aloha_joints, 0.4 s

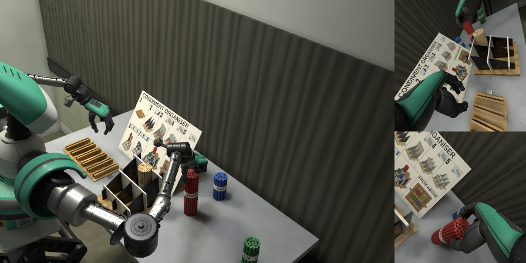R joints 70 70 -56 111 70 -66 24, 534 -268 185, 1 1 -100, 96 27 1, 50, tips 15 13 124, 24 76 125, 6 78 126, -10 40 66, -21 39 59. L joints 133 77 -121 130 98 -51 2, 415 173 203, -1 -1 -100, -65 76 0, 26, tips 15 -27 124, 24 -67 125, 6 -67 125, -10 -40 66, -22 -39 60. Torso joints 243. Base. Camera -255 -1146 1194, 56 61 -56, 75 -66 4
[2.321, 1.336, -2.104, 2.264, 1.715, -0.897, 0.034, 0.27, 0.015, -0.027, 0.124, 0.024, -0.067, 0.125, 0.006, -0.067, 0.125, -0.010, -0.040, 0.066, -0.022, -0.039, 0.060, 1.227, 1.224, -0.980, 1.942, 1.220, -1.151, 0.426, 0.52, 0.015, 0.013, 0.124, 0.024, 0.076, 0.125, 0.006, 0.078, 0.126, -0.010, 0.040, 0.066, -0.021, 0.039, 0.059, 0.243, 0.000, 0.000, 0.000]

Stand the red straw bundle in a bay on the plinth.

[2.321, 1.336, -2.104, 2.264, 1.715, -0.897, 0.034, 0.27, 0.015, -0.026, 0.124, 0.024, -0.067, 0.125, 0.006, -0.067, 0.125, -0.010, -0.040, 0.066, -0.021, -0.039, 0.059, 1.226, 1.224, -0.980, 1.942, 1.221, -1.152, 0.426, 0.34, 0.016, 0.028, 0.123, 0.023, 0.071, 0.125, 0.006, 0.071, 0.124, -0.010, 0.040, 0.063, -0.021, 0.039, 0.057, 0.243, 0.000, 0.000, 0.000]
